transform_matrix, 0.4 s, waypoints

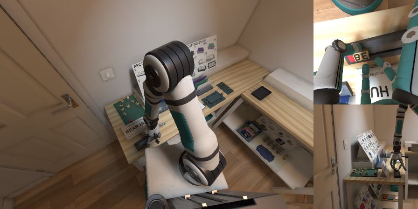R 323 170 867, 0 0 -100, 63 78 0, 42, tips 0 -29 147, 111 -36 131, 17 23 147, -17 24 147, -113 -36 129. Base. Camera 13 179 1703, 56 -8 -82, -13 -99 0
matrix: -0.777 0.630 -0.004 0.323 0.630 0.777 0.004 0.170 0.005 0.000 -1.000 0.867; gripper: 0.042; thumb: 0.000 -0.029 0.147; index: 0.111 -0.036 0.131; middle: 0.017 0.023 0.147; ring: -0.017 0.024 0.147; little: -0.113 -0.036 0.129
base: 0.000 0.000 0.000

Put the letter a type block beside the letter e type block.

matrix: -0.530 0.848 0.031 0.397 0.848 0.530 -0.006 0.207 -0.022 0.023 -0.999 0.968; index: 0.114 -0.037 0.128; ring: -0.018 0.024 0.147
